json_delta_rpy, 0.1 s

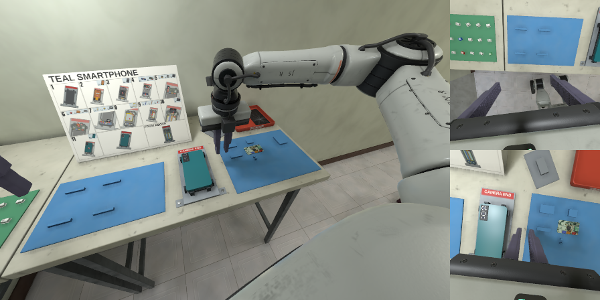R 482 -211 74, 20 -3 -98, -19 -98 -1, 19. L 418 248 208, 0 0 -100, 0 -100 0, 128. Head -28 42. Camera 143 -40 408, 65 -35 -67, -48 -88 0

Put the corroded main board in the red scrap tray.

{"right": {"position": {"x": 0.1, "y": -25.9, "z": 0.4}, "rotation": {"roll": -0.6, "pitch": -2.7, "yaw": -0.1}}}
